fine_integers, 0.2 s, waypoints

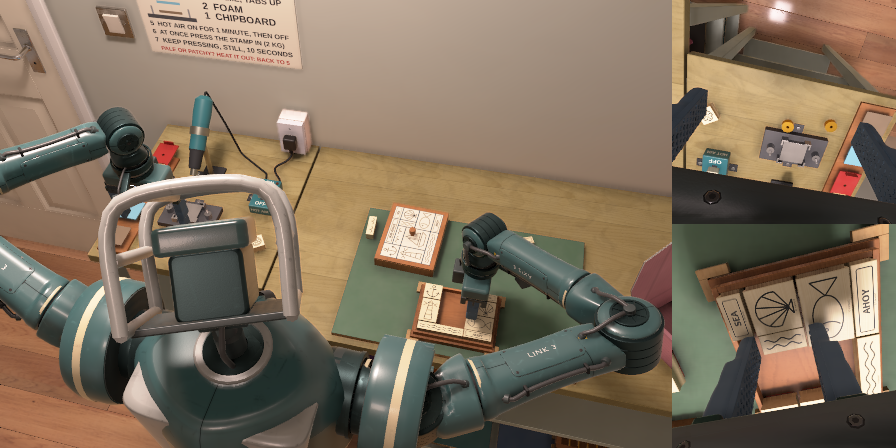R 409 -283 53, 0 0 -100, -100 0 0, 38. L 343 309 238, 0 0 -100, 0 100 0, 110. Base. Camera -354 -290 1183, 61 22 -77, 27 -96 -6
40896,-28251,5296,22247,-22174,-3,3825,34256,30935,23776,-14,31406,1,11000,0,0,0

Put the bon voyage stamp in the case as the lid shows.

40953,-28257,5239,22254,-22184,6,4825,34276,30926,23766,-13,31410,2,11000,5,-15,0
